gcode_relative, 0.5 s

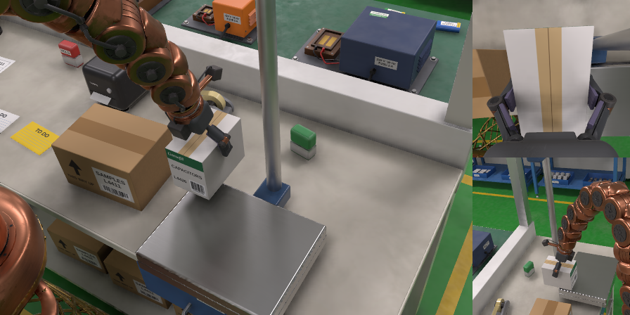R 463 -250 187, 30 0 -95, 0 -100 0, 88. Camera -128 -761 919, 56 42 -71, 53 -85 -8

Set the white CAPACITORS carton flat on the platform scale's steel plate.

G91 G1 X-81.5 Y-84.3 Z-0.1 A0.0 B0.0 C0.0 S78.7
